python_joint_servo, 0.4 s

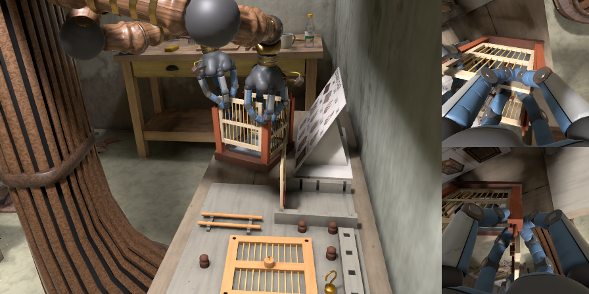R joints 20 76 -102 95 79 -78 -119, 613 46 202, -6 4 -100, -96 -27 5, 24, tips 0 -26 179, 17 9 175, 2 18 176, -13 3 174. L joints -85 70 111 137 -48 -89 -36, 480 117 232, 20 -10 -98, -93 -33 -15, 0, tips 0 7 178, 5 -1 176, -1 -8 177, -9 -6 174. Torso joints 491. Camera 584 -1123 673, -9 89 -44, 100 7 -7
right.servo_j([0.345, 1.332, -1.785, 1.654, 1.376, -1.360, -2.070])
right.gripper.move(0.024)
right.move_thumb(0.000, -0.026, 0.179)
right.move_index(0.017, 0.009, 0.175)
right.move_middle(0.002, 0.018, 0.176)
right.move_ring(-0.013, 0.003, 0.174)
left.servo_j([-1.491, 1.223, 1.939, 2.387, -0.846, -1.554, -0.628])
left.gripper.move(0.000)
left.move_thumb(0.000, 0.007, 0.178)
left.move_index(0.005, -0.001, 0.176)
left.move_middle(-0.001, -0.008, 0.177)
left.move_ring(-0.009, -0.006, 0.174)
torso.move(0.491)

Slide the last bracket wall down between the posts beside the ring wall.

right.servo_j([0.347, 1.334, -1.781, 1.639, 1.380, -1.363, -2.079])
right.gripper.move(0.009)
right.move_thumb(0.000, 0.008, 0.157)
right.move_index(-0.015, -0.012, 0.151)
right.move_middle(-0.003, -0.016, 0.150)
right.move_ring(0.017, -0.001, 0.152)
left.servo_j([-1.498, 1.221, 1.949, 2.405, -0.838, -1.560, -0.638])
left.move_thumb(0.000, -0.023, 0.155)
left.move_index(-0.032, 0.000, 0.142)
left.move_middle(0.000, 0.031, 0.142)
left.move_ring(0.024, 0.000, 0.146)
